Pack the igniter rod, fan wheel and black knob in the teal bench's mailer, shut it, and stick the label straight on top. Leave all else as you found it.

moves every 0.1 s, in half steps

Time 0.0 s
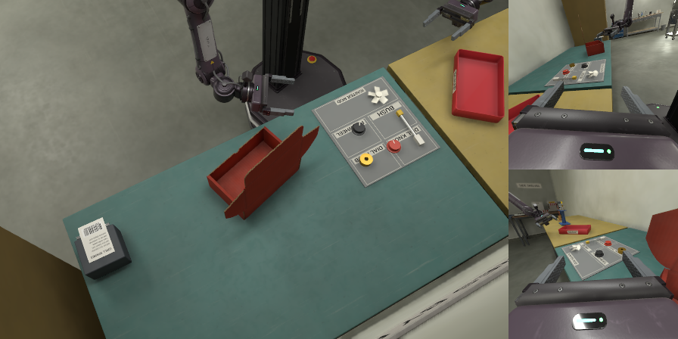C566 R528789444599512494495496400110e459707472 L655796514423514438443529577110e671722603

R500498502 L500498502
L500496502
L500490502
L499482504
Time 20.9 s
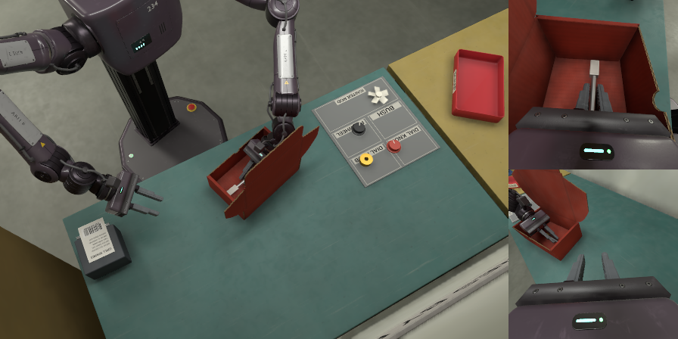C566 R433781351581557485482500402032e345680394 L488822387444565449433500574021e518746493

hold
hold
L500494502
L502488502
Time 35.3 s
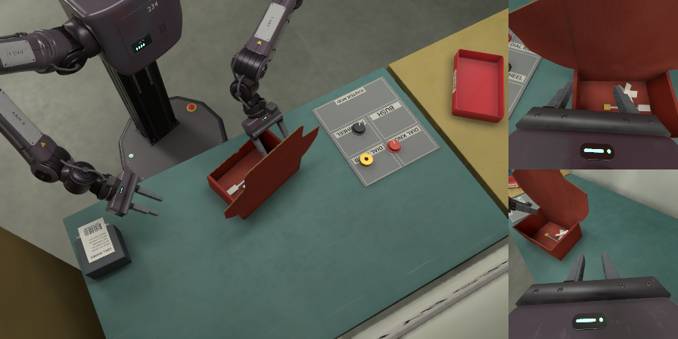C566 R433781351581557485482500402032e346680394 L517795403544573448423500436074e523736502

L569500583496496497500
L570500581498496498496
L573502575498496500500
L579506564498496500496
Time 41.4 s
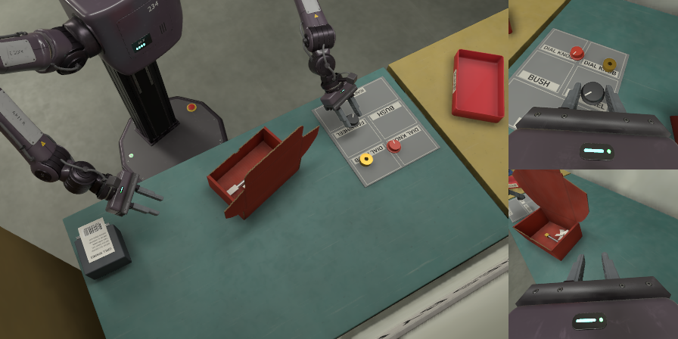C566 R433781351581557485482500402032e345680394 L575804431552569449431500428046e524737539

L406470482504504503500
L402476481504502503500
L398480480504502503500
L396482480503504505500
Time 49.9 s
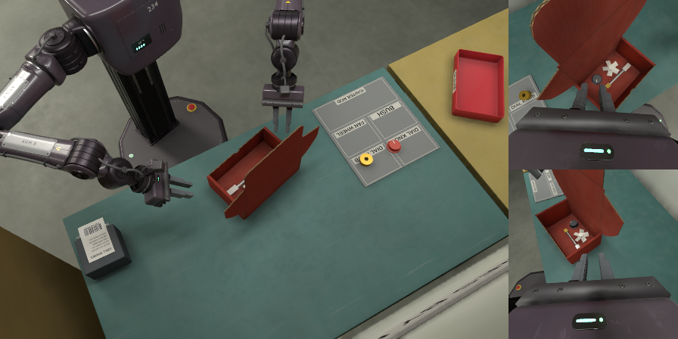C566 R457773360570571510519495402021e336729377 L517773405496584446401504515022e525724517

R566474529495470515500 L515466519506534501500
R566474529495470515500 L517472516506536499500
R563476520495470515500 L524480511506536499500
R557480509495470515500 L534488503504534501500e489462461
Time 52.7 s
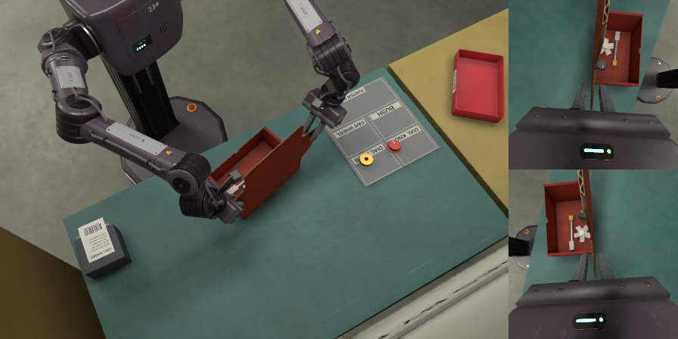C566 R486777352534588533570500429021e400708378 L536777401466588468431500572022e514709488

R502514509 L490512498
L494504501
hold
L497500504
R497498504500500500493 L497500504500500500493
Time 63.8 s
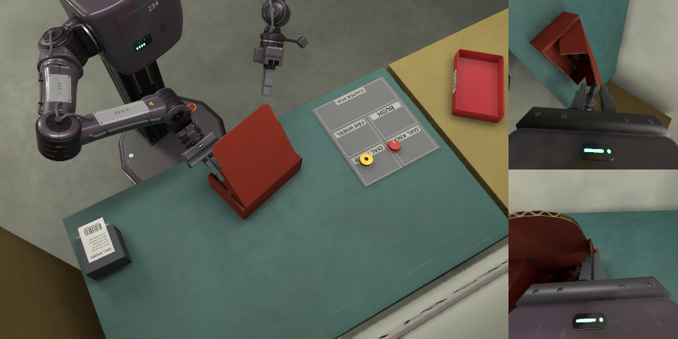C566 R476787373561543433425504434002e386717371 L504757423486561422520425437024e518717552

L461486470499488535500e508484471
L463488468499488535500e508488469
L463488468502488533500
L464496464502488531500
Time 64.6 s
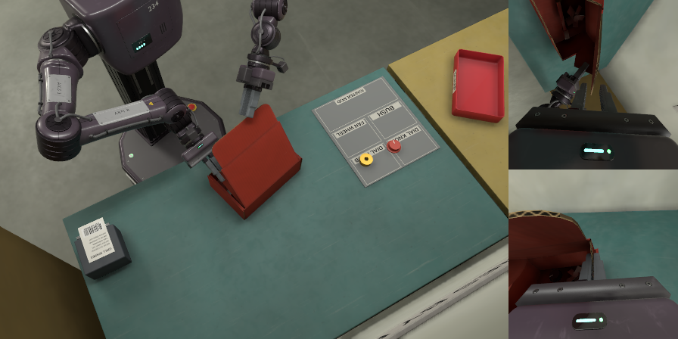C566 R476787373561543433425504434002e386717371 L492757407474554420556441442024e523715536

L484534454
L488526465e505500454
L492516478
L494508489
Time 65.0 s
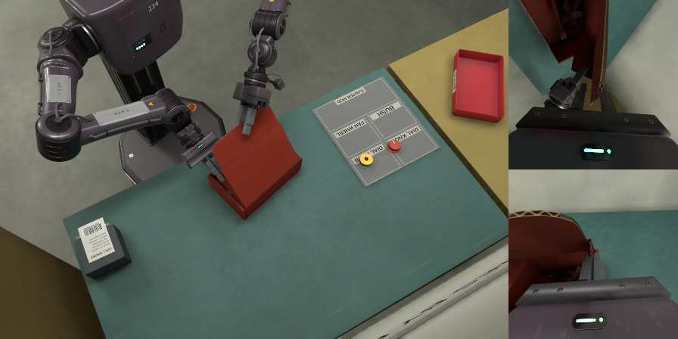C566 R476787373561543433425504434002e386717371 L489764398474554420556441442024e524716526

hold
hold
L500498502500500500493
hold
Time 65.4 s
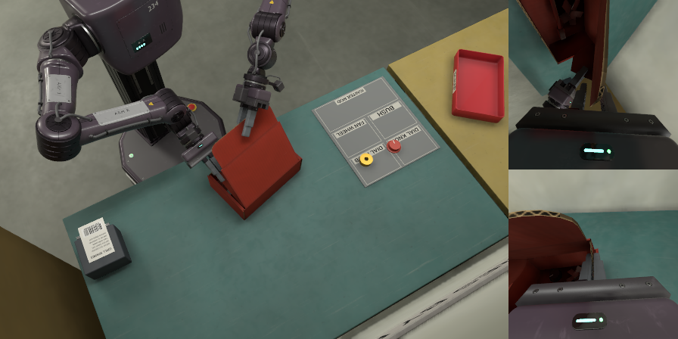C566 R476787373561543433425504434002e386717371 L489765397474554420556441442024e524716525

L498498502
L498498502500500500493
hold
L498498502500500500496
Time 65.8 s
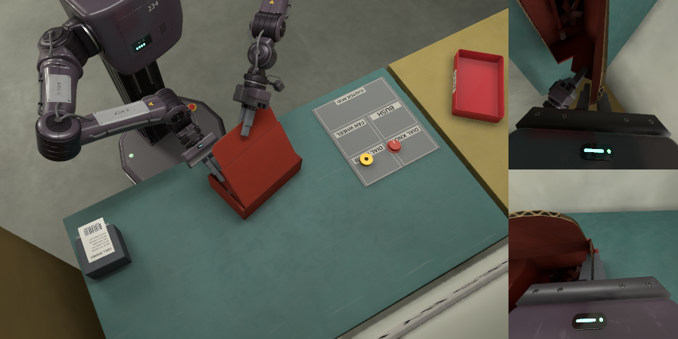C566 R476787373561543433425504434002e386717371 L489765397474554420556441442006e524716525

hold
L498498502500500500497
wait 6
L498498500
hold
L498496500
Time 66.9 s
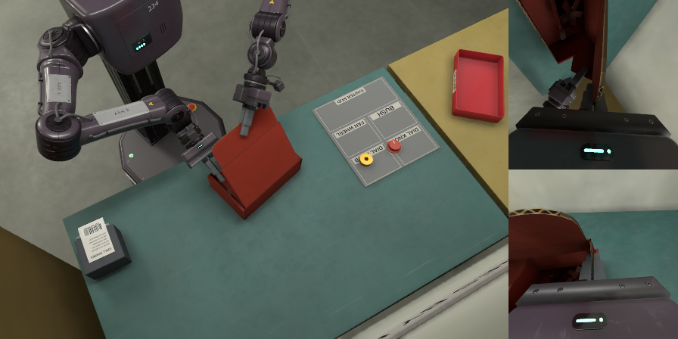C566 R476787373561543433425504434002e386717371 L489765397474554420556441441003e524716525

hold
hold
R499498504500500498522
hold
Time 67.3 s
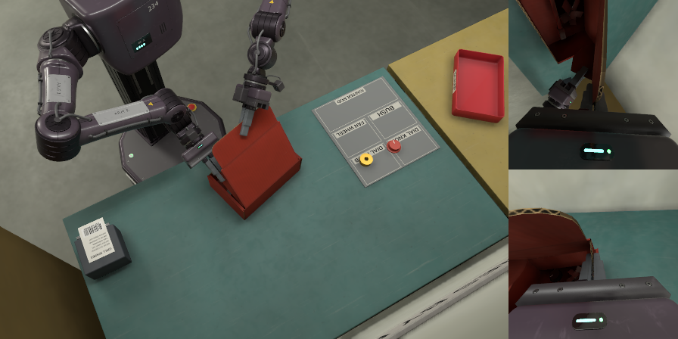C566 R476787373561543433425504434002e386717371 L489765397474555420556442441003e524715525

hold
hold
L498500502
hold
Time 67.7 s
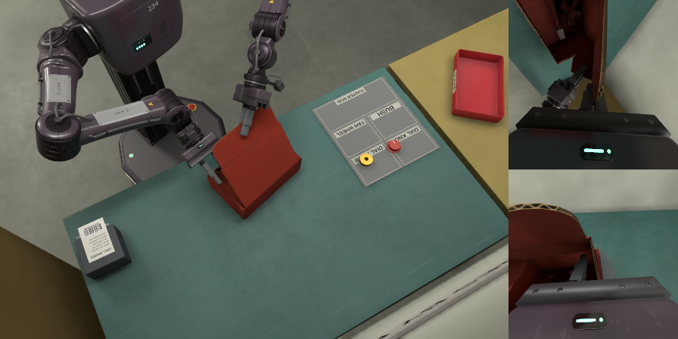C566 R476787373561543433425505434024e386717371 L489764397474554420556441442003e524715525

R495496505498498500500
R490494508498494500500
R483490515500488500500
R473482523500480500500e445430512
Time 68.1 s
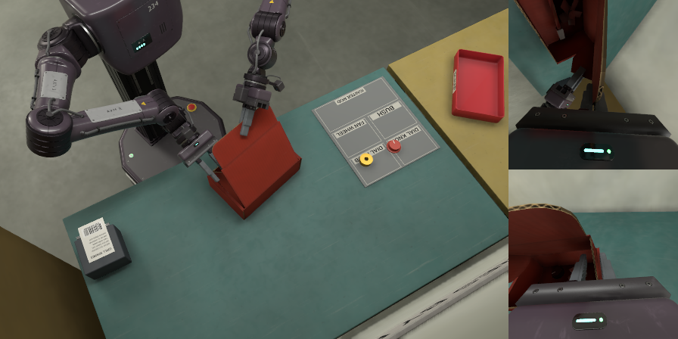C566 R474786375565542437429504429024e383712372 L489764397474554420556441442003e524715525

R469482524500474500500e433422518
R470486517502476500500e420454513
R474488509502478500500e395516496
R477488504500476500500e371566491
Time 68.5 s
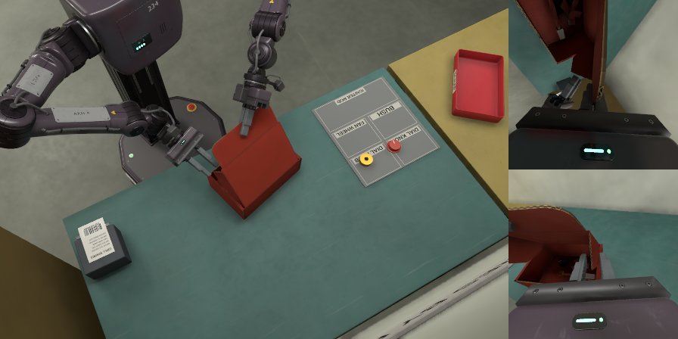C566 R468784378574543448441504419024e364705373 L489764397474554420556441442003e524716525

R474490489500470500500e358584507
R474494479502466500500e363578524
R479496470508468502500e398554531
R487502463515474507500e440532525
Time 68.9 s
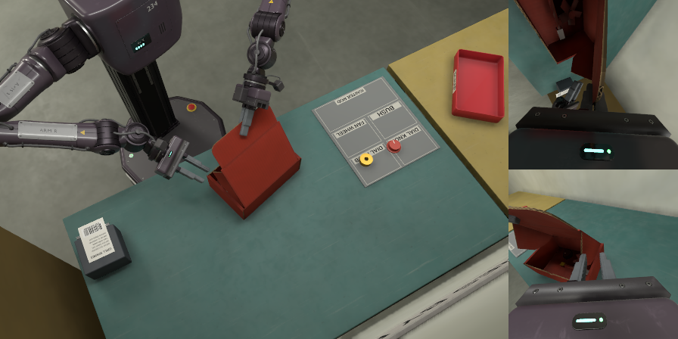C566 R463782373584546470463508407024e336720377 L489764397474554420556441442003e524716525

R495506460522480512500e480512510
R502508458528484516500e505498497
R506508456529486518500e527492487
R508508459529488518500e536490483
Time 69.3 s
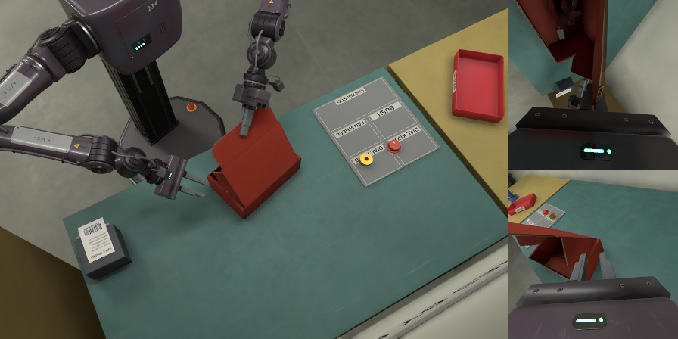C566 R463784363580559491472523407024e335721378 L489764397474554420556441442003e524716525

R512506460529488518500e545494478
R518504461531486518500e562496473
R524508462531486518500e579486473
R532510463529488518540
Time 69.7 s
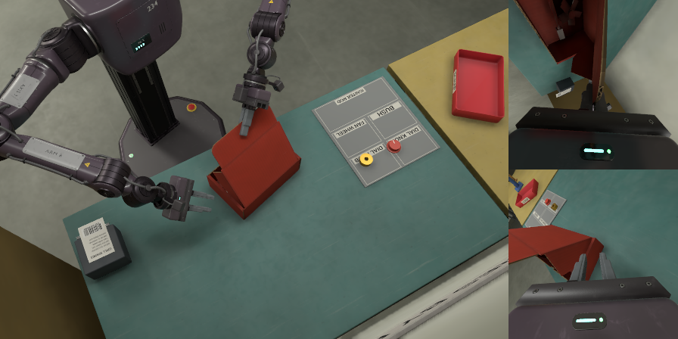C566 R468786353571569513477541412024e347720373 L489764396474554420556441442003e524716525

R540512463529488518540
R546516464529488518540
R547520470526490515540
R541518475520492512540
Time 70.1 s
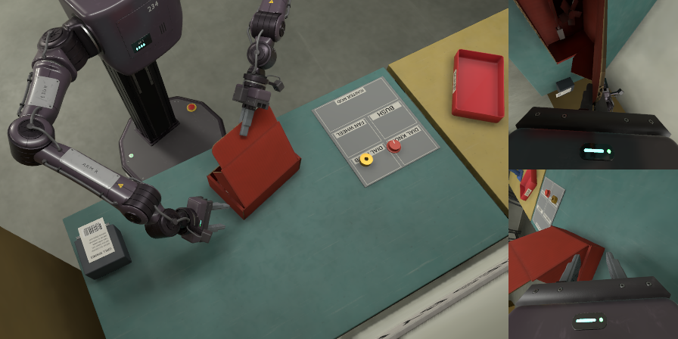C566 R478790346560572534478556420055e371718369 L489764396474554420556441442003e524716525

R530510483515494509540
R518504491507496505527
R507500497
R500500500500500500500
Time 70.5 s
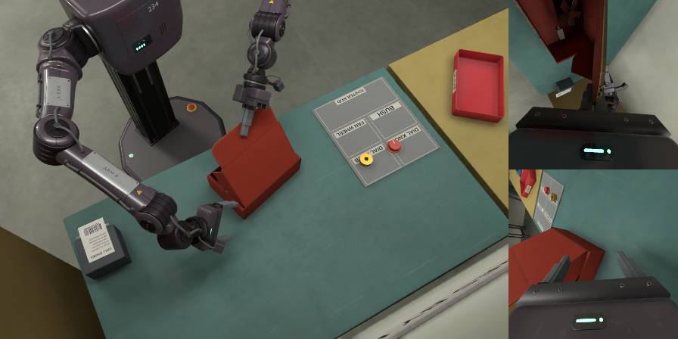C566 R482792344556573540478559423090e383720370 L489764396474554420556441442003e524716525

hold
hold
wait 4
R506498509502500500500
R517500518504500503500
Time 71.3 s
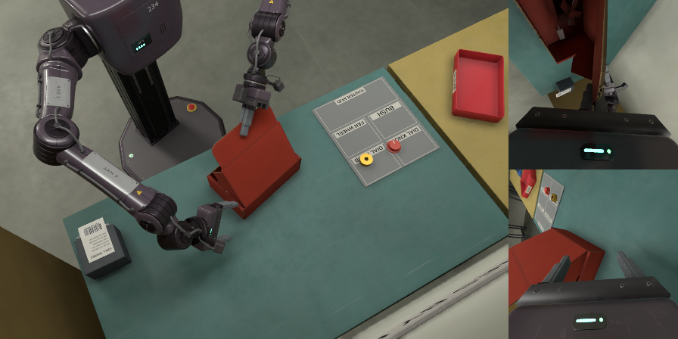C566 R482792344556572540478560423090e384720370 L489764396474554420556441442003e524716525

R533502531507498505500
R548504546509496506500
R560506557511494506500
R565508564511494506500
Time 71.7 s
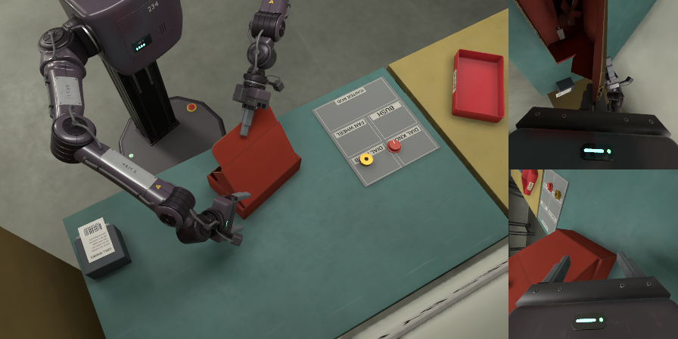C566 R492793353552572547478564427090e395722373 L489764396474554420556441442003e524716525

R563510565509496506500 L500502502496500497500
R557512564506498503500 L497502504493500495500
R552514565 L495504505488500489500
R547514564 L495506505483500484500
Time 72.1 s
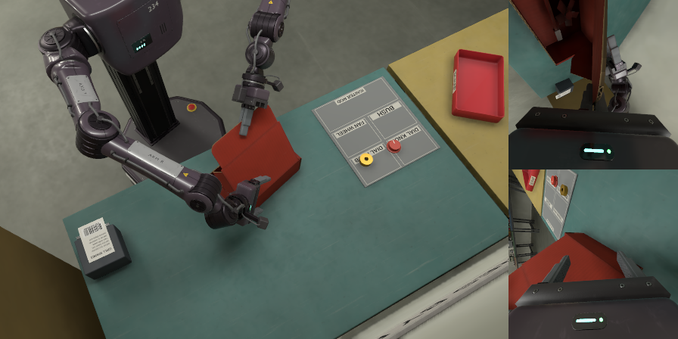C566 R506796367549571551477567429090e405725377 L489765397477551418553436445003e524717527

R538514558 L495508507478500479500
R527512552 L493510507476500477500
R517508540 L493510507474500477500e502524511
R506506530 L493510505472500474500e502524509
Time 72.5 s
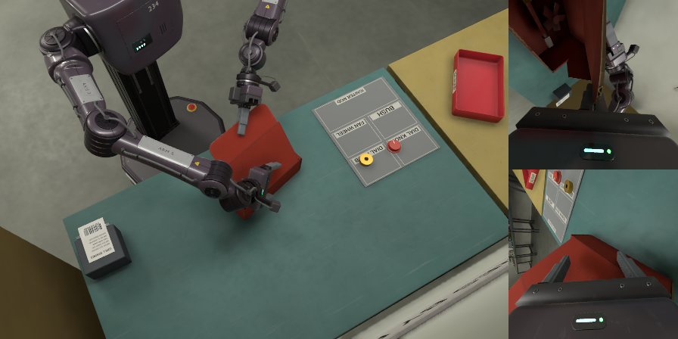C566 R512799378549571551477567429090e408727379 L487767398484541410542420457003e525721530

R499504518 L495508503472500474500e503528507
R496502509 L495508505472500474500e502534502
L495508503472500474500e502538498
L493510503472500476500e504540491
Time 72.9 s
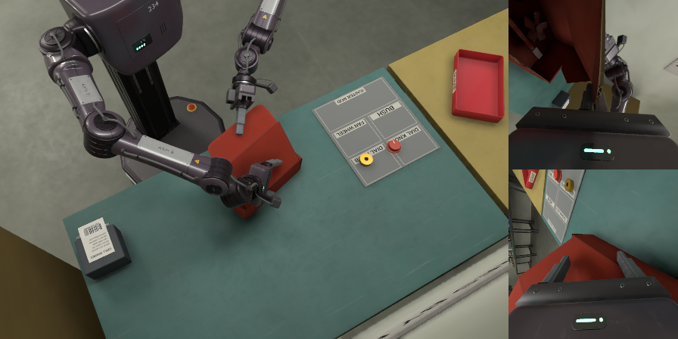C566 R513799380549571550477566429090e408728378 L487769399490525404525407474003e525728532

L496510501472502476500e503538484
L496510499472502474500e503536476
L496512499472500474500
L496512499474500477500
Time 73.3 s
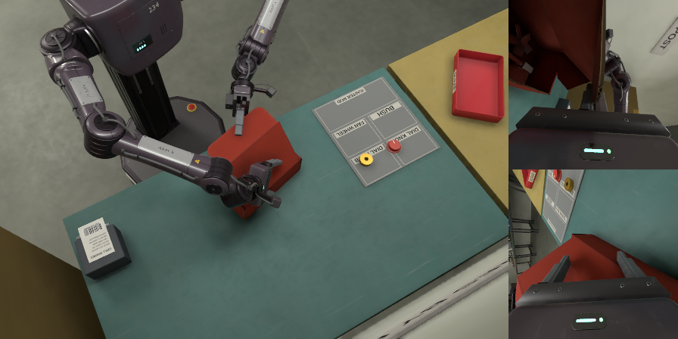C566 R513800380549571551477566429090e408728378 L486772400493509401509401490003e525736529

L498512500474500477500
L498512500474500475500
L500512498474500475500
L500512498474500475500
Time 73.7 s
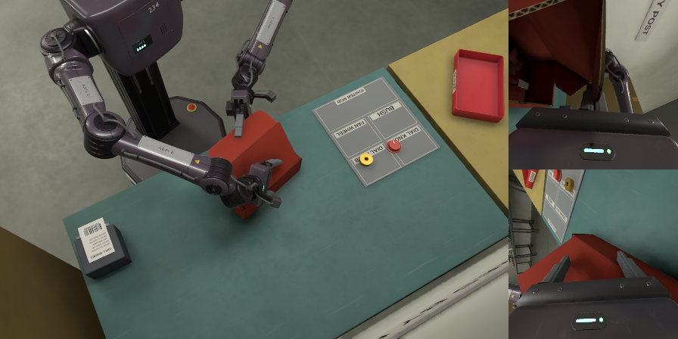C566 R513800380549571551477567429090e408728378 L486775400492489401489401512003e525744524

L500512498474500475500e491534464
L501510496474500477500
L501510496476500479500e487540475
L500508498481500482500e486542487
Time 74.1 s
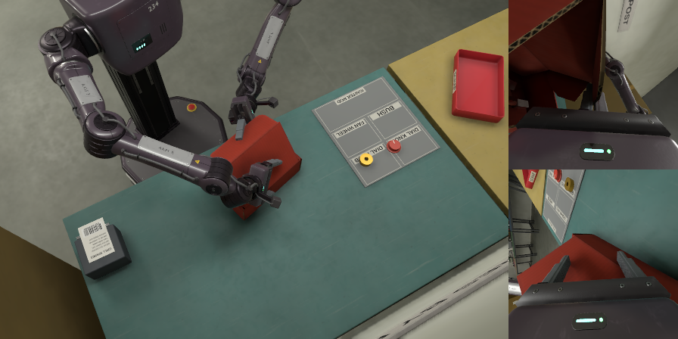C566 R513800380549571551477567429090e408728378 L487778399489472405472409530003e522752517

L498504500486498487500e489530492
L498502500491498492500
L500500500495500495500
hold
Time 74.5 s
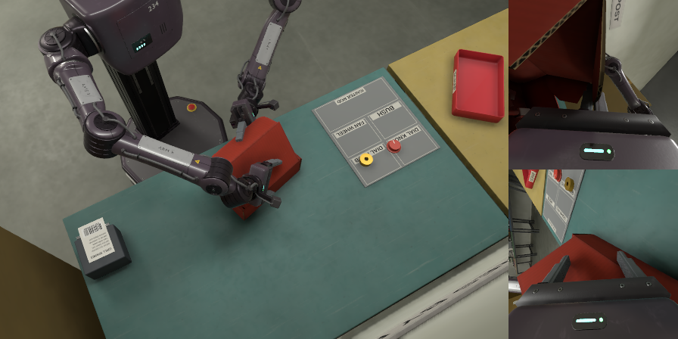C566 R513800380549571551477567429090e408728378 L487779399487467407465413536003e521756516

hold
hold
L498498502
hold
R496498501
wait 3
R495498503 L498500502504500503528
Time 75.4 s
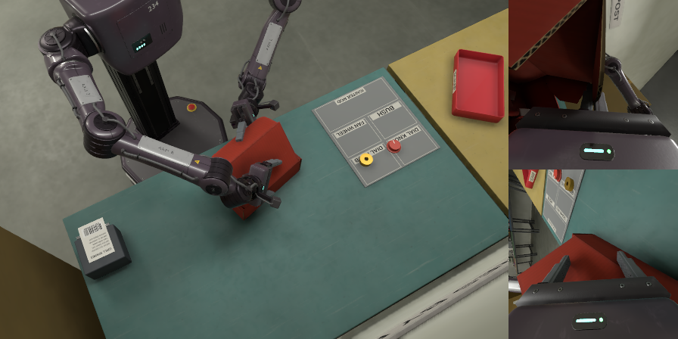C566 R513800380549571551477567429090e408728378 L487779399487467407466413536003e521756516

L498502500507500507500
R495498503 L500508500514502511500
R495498503500498500500 L500514500523504517540
R495500505 L500522500528506522540
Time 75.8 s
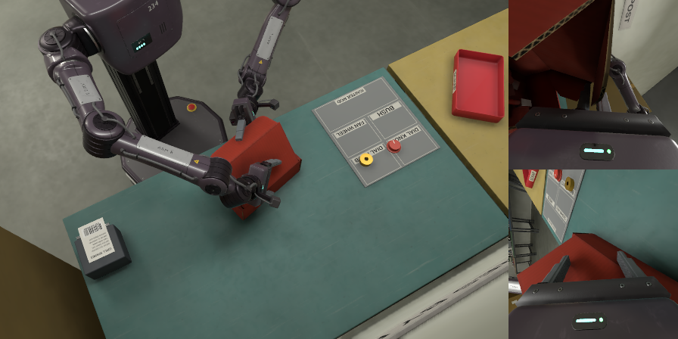C566 R512799380549571551478566428090e407727378 L487780399487477404476406526018e522753519

R495500505500498500500 L500520500530508524535
L500516502530508524500
R495500505498498498500 L497514504530508524500e509464516
L497514504530508526500
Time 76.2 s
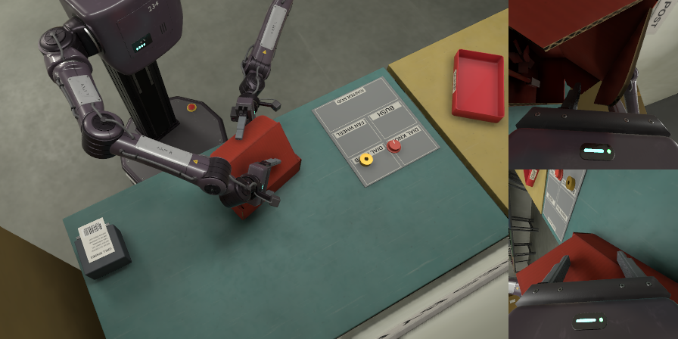C566 R512799380549571551480566428090e407727378 L487783399484493402493401509046e524747524

R495500505498496498500 L498516502530508526500
L497516504530508526500
R493502505498496500500 L497514504529508528500
R493502505496494497500 L497514506529508528500
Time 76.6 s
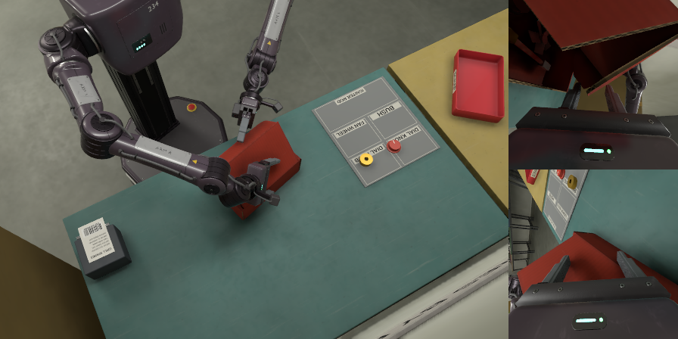C566 R512799381550570551483565426090e406727378 L486786400476511403515402485046e525741528

R493502505496494497500 L497512504527508528500
R493502505496494497500 L497510504527506528500e502480500
R493502505494492497500 L497508504527504528500e502478498
R493502505493490497500 L497510506525504527500e502480492
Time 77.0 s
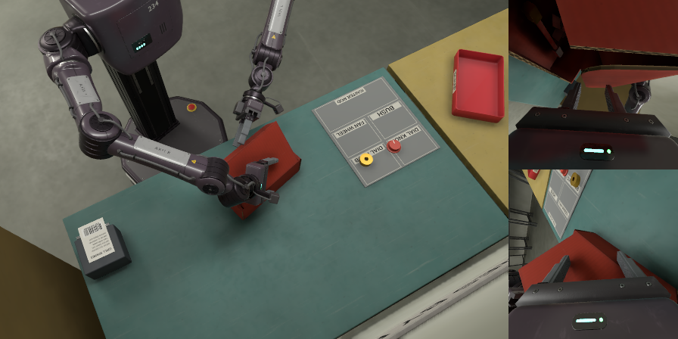C566 R511799381550570551488564424090e406727377 L485788401468523408533412466045e525737530

R491504506493490495500 L497512506524504525500e502486492
R490506508491488492500 L495518505520504520500e501498494
R488508508489486492500 L493520505515502515500e500504490
R488508508488482489500 L493526507509500508500
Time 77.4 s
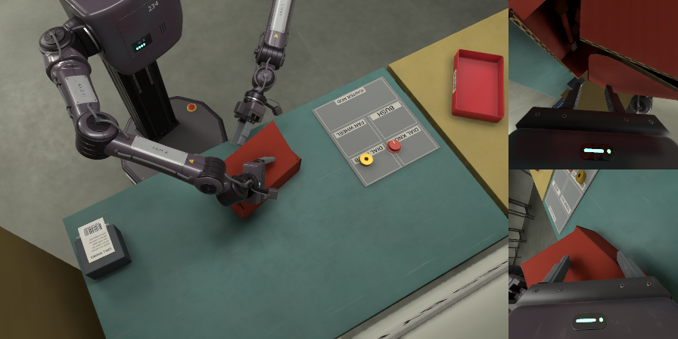C566 R510799382550570551499559419090e404726377 L483792403461529413544422455045e525735529

R488508508488482489500 L491528506504498503500
R488510508486484489500 L490530508
R488510508484484487500 L492530509
R489510506484488487500 L493530507
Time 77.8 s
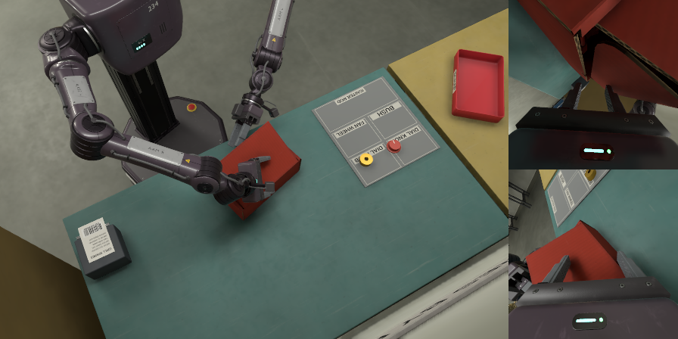C566 R509800383551570550514550415090e402725376 L481799405461530413544423454045e525738529

R491510506484492487500 L493528507
R493510505482496486500 L490520508
R493510503482498486500 L488512512500500500500
R493510503484498487500 L484500517498500498500
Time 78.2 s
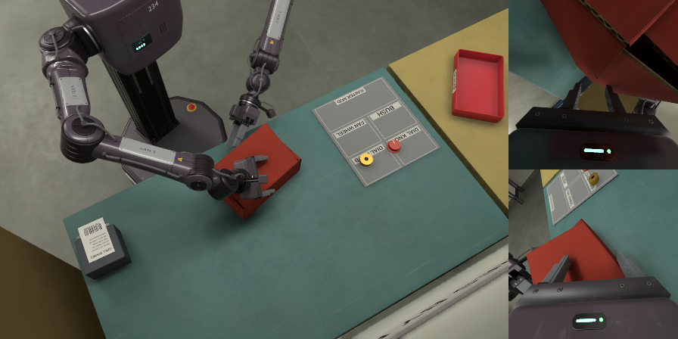C566 R508801383557570543520538410090e397724374 L479803408462530413544423454045e525741529

R495512503483498484500 L486492522497502493500
R495510503481500482500 L489484524496506489500
R495510503479500482500 L497478524495510483500
R496510501477500481500 L502478523494512478500e499474514
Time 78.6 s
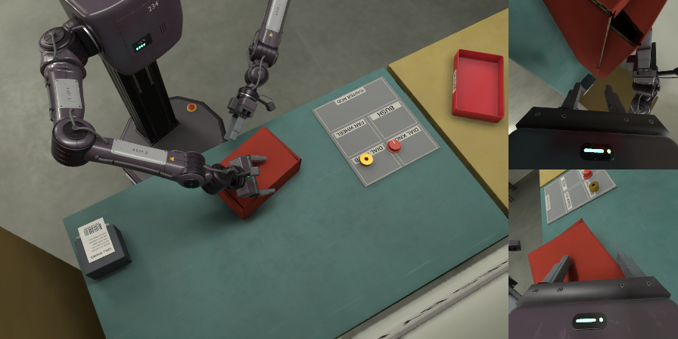C566 R508803383566567534525523406090e391725372 L478799413460532414534418454045e524738534

R498510502479500482500 L504478521494512478500
R498508500481500482500 L505480517494512478500
R498508500483500484500 L506482513492512478500e497490516
R496506499484500487500 L504484509492512478500e497500518
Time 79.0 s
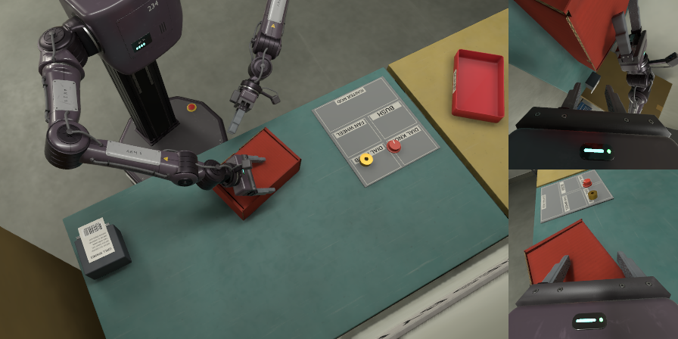C566 R508804383574562526527509404090e387726371 L479796416458534416518412456045e524734539

R496508499486502487500 L505486507494510480500
R496510499487502491500 L503490507497508485500
R496514499491500496500 L502492502498506489500
R496516497
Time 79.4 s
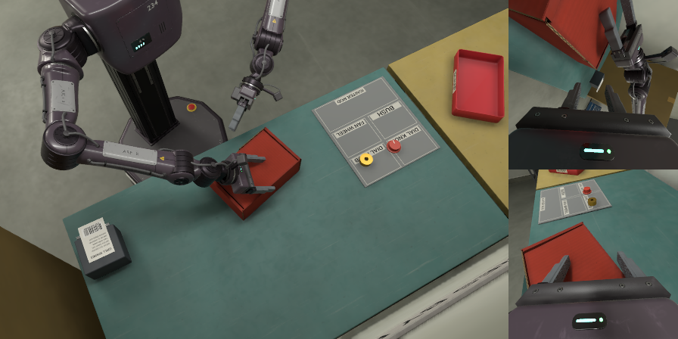C566 R508803384579557522527500404090e385727370 L480794417457536417504409459045e523733541

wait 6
L500500500
hold
hold
hold
R494508497 L500498500499502496500
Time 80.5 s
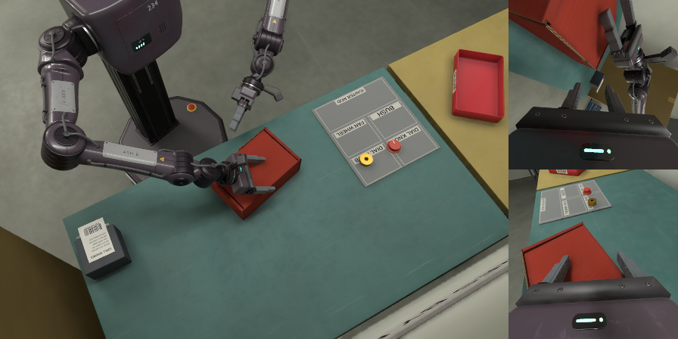C566 R508803384579557523527501404090e385728370 L480794417457536417503409459045e523733541

R493500493 L502496502498504491500
R488482489496502501500 L505494505494506487500
R480464488500504498460 L507492507494510480500
R466454487507510493460e454484495 L508490510493514474500
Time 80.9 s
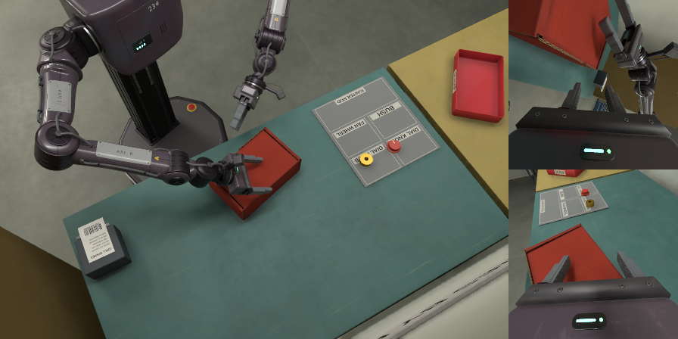C566 R505798381580557521524501403090e382725369 L482793418456538418490408463045e523732542

R452462487512514488460 L510488510492516470500
R439474488519518485500 L513490509492516470500
R431482489523520484460 L513490507490516469500e500478498
R427486488523520484463 L513490509490516469500e500482502
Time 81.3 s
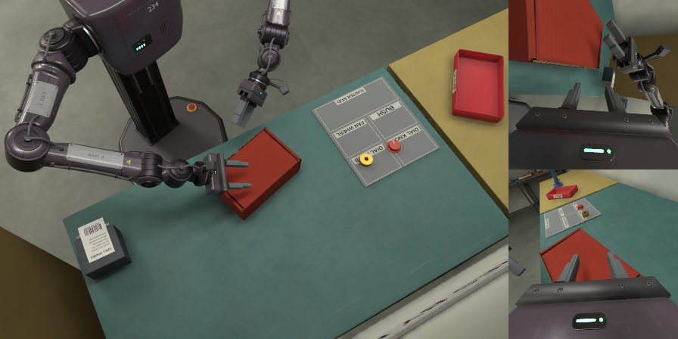C566 R491793378588545516511514402050e364727369 L485790420456542421464411472045e523729544

R429486488524522482500 L513490509492516470500e499488504
R429488490524522482500 L513492509492514470500e499488504
R432488491521520484500 L513492507491514472500
R458492494514512491500e449526519 L507494503495510483500
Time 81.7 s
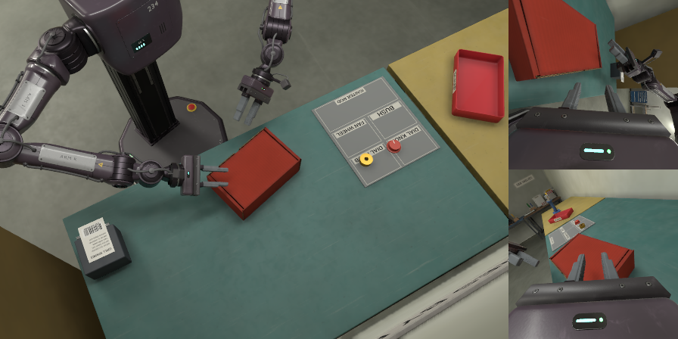C566 R476790376594532508498529404030e345731373 L488789421457547423444419482045e522726546

R486498499505504497500e478528510
Re489528506
Re493526505 L502502502
Re493530507
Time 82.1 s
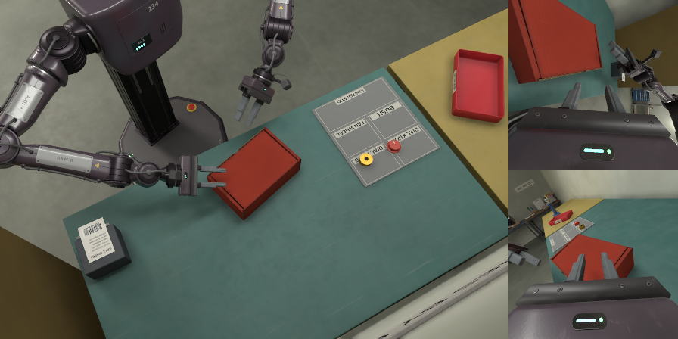C566 R476791376594532508498530405030e341737375 L488789421457547423443420483045e522725545

R498496502e493526507
Re495528507
Re495528507
Re497528507
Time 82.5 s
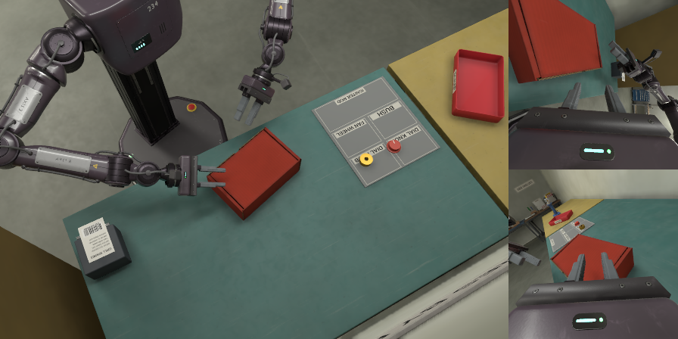C566 R476790376594532508498530405030e338743377 L488789421457547423443420483045e522726545

Re497526507
Re498528508
Re498532510
Re498536512
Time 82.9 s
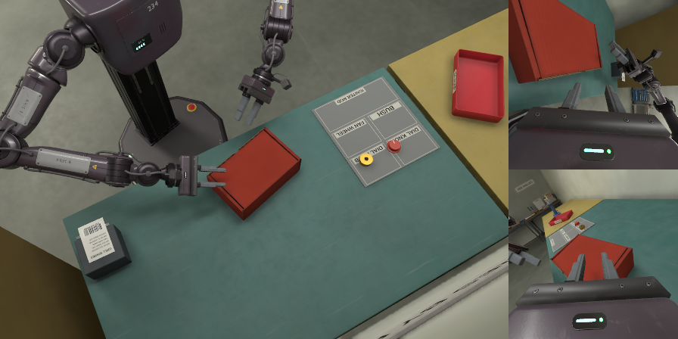C566 R476790376594532508498530405030e337749379 L488789421457547423443420483045e522725545

Re498534512
Re500534512
Re501536515
Re503538515
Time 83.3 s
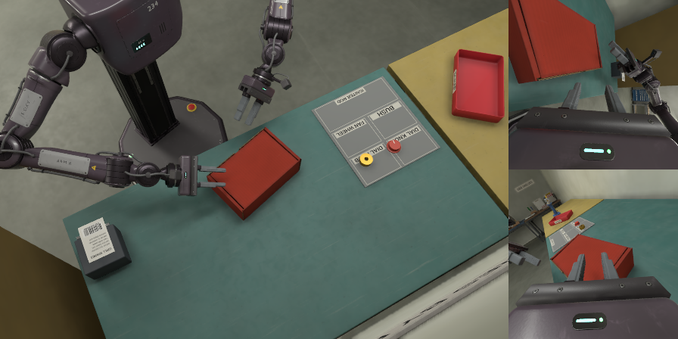C566 R476790376594532508498530405030e336756382 L488789421457547423443420483045e522725545

Re503542517
Re506548522
R500498502e508550524
Re511550527
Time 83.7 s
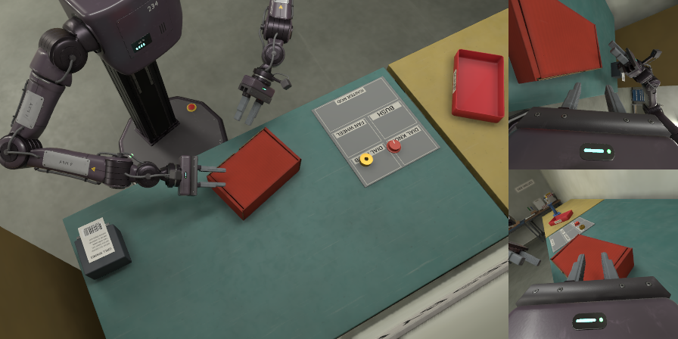C566 R476790376594532508498530405030e336766387 L488789421457547423443420483045e522725545

Re515554529
Re518556532
Re524558535
Re529558538
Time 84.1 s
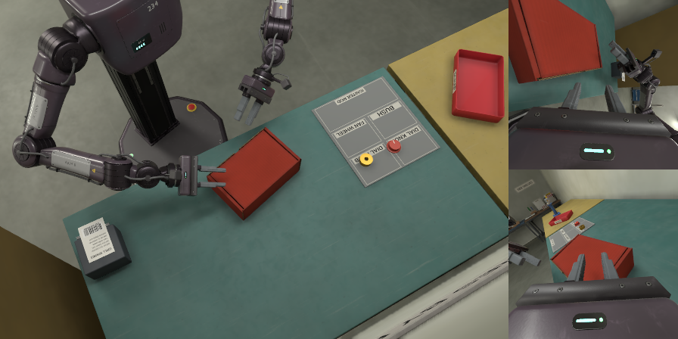C566 R476790376594532508498530405030e339777394 L488789421457547423443420483045e522725545

Re533558541
Re539554542
R494498501502502498500e534548543 L500498502498500498460
R468492496510510492500e498534551 L509498498496506487460
